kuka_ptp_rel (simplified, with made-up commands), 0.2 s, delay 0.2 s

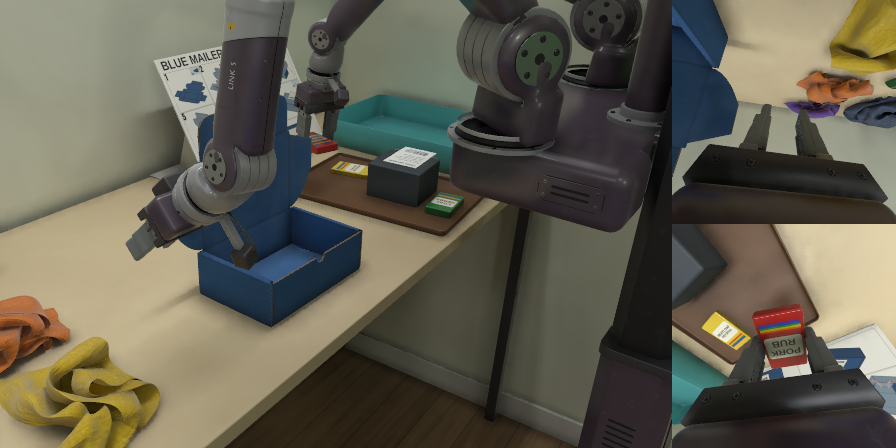R joints -7 60 15 62 -5 34 27, 598 -132 115, 14 -3 -99, 28 96 1, 55. L joints 55 35 35 101 -62 -43 10, 412 459 164, 74 0 -68, 0 100 0, 36. Torso joints 867. Base. Camera -250 973 586, 52 -74 -43, -80 -59 4

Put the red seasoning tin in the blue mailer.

R: PTP_REL {A1 -4.13, A2 -6.72, A3 4.34, A4 8.57, A5 0.21, A6 -4.73, A7 0.23}
R: GRIP(47.9)
L: PTP_REL {A1 -0.14, A2 -0.01, A3 0.01, A4 -0.02, A5 0.14, A6 0.07, A7 -0.01}
